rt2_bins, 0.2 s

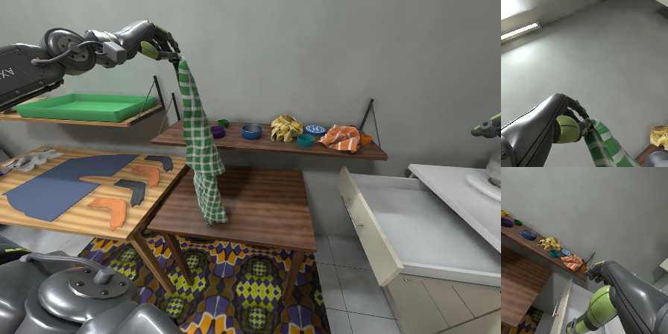R 440 -160 1333, 36 22 -91, 87 28 41, 90, tips 15 -6 124, 21 99 125, 4 99 125, -13 100 122, -28 98 106. L 476 519 1435, 85 1 -52, -52 0 -85, 0, tips 21 -55 120, 20 -69 125, 4 -43 122, -13 -54 121, -28 -56 109. Base. Head 30 35. Camera 98 46 1453, 71 41 -57, 50 -87 0

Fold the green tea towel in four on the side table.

0 128 128 128 128 128 128 14 128 128 128 128 128 128 128 128 128 128 128 128 128 128 128 128 129 139 129 116 129 255 128 128 128 128 128 128 128 128 128 128 128 128 128 128 128 128 128 128 128 128
